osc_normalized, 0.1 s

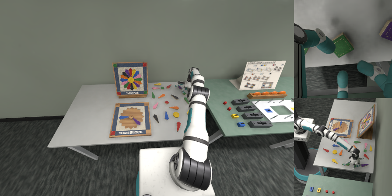R 753 -278 39, 0 0 -100, 50 -87 0, 46, tips 0 -31 132, 113 -37 129, 18 25 133, -18 25 133, -113 -36 129. Base. Camera 22 181 798, 66 -4 -75, -5 -100 0

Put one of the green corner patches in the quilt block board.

[-0.003, 0.005, 0.000, 0.000, 0.000, 0.000, 0.42, 0.000, 0.000, 0.000, 0.000, 0.000, 0.000, 0.000, 0.000, 0.000, 0.000, 0.000, 0.000, 0.000, 0.000, 0.000, 0.000, 0.000, 0.000]
